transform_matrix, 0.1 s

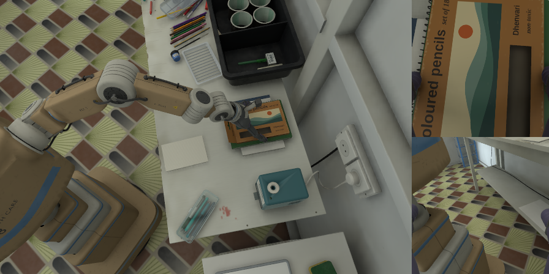R 341 -80 42, -45 87 -19, 89 41 -21, 126, tips 0 -74 146, 0 74 147. L 521 690 36, 35 46 -82, 79 -62 0, 125, tips 0 72 147, 0 -70 147. Camera 658 298 917, -26 26 -93, 82 57 -7
right matrix: 0.109 0.888 -0.446 0.341 0.266 0.406 0.874 -0.080 0.958 -0.214 -0.192 0.042; gripper: 0.126; thumb: 0.000 -0.074 0.146; index: 0.000 0.074 0.147
left matrix: 0.504 0.788 0.355 0.521 0.643 -0.616 0.455 0.690 0.577 -0.001 -0.817 0.036; gripper: 0.125; thumb: 0.000 0.072 0.147; index: 0.000 -0.070 0.147

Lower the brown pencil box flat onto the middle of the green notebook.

right matrix: 0.108 0.888 -0.446 0.341 0.265 0.407 0.874 -0.080 0.958 -0.213 -0.191 0.042
left matrix: 0.504 0.786 0.357 0.521 0.643 -0.618 0.452 0.690 0.577 0.002 -0.817 0.034; gripper: 0.110; thumb: 0.000 0.069 0.148; index: 0.000 -0.065 0.148
